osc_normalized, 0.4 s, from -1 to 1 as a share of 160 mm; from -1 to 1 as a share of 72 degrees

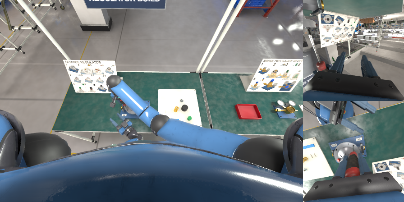R 440 199 233, -1 0 -100, 5 100 0, 30. L 346 257 176, 65 76 3, -75 63 22, 49. Base. Camera 92 1 942, 45 1 -89, 2 -100 0

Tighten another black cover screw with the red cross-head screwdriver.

[-0.022, -0.020, 0.064, 0.003, 0.000, 0.325, 0.98, 0.000, 0.000, 0.000, 0.000, 0.000, 0.000, -0.03, 0.000, 0.000, 0.000]
